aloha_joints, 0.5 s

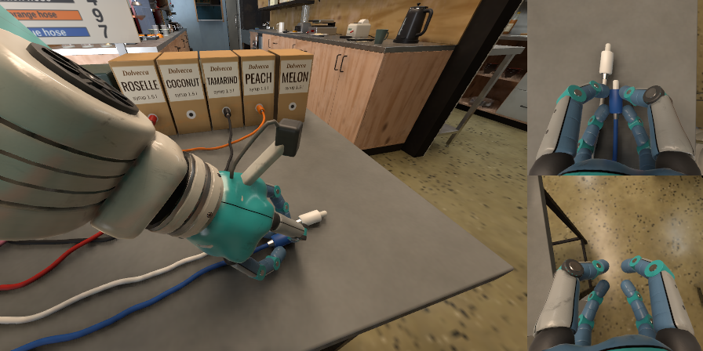R joints 115 106 -117 119 -95 45 -13, 469 -448 236, 59 6 -80, -49 -77 -42, 25, tips 0 -19 123, 19 0 123, 0 19 123, -19 0 123. L joints 80 32 -107 130 -163 52 35, 302 -10 21, 30 -57 -76, -39 -81 45, 21, tips 0 16 123, 18 0 123, 0 -19 122, -21 0 123. Torso joints 445. Base. Head 3 39. Camera 162 5 229, 78 4 -63, 5 -100 0
[1.399, 0.567, -1.863, 2.267, -2.853, 0.916, 0.616, 0.17, 0.000, 0.016, 0.123, 0.018, 0.000, 0.123, 0.000, -0.019, 0.122, -0.021, 0.000, 0.123, 2.001, 1.856, -2.045, 2.082, -1.662, 0.787, -0.235, 0.20, 0.000, -0.019, 0.123, 0.019, 0.000, 0.123, 0.000, 0.019, 0.123, -0.019, 0.000, 0.123, 0.445, 0.000, 0.000, 0.000, 0.052, 0.682]

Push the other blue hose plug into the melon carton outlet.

[1.393, 0.566, -1.864, 2.263, -2.856, 0.909, 0.618, 0.11, 0.000, 0.006, 0.123, 0.009, 0.000, 0.123, 0.000, -0.021, 0.123, -0.022, 0.000, 0.123, 2.001, 1.856, -2.045, 2.081, -1.661, 0.787, -0.235, 0.20, 0.000, -0.019, 0.123, 0.019, 0.000, 0.123, 0.000, 0.019, 0.123, -0.020, 0.000, 0.123, 0.445, 0.000, 0.000, 0.000, 0.054, 0.680]
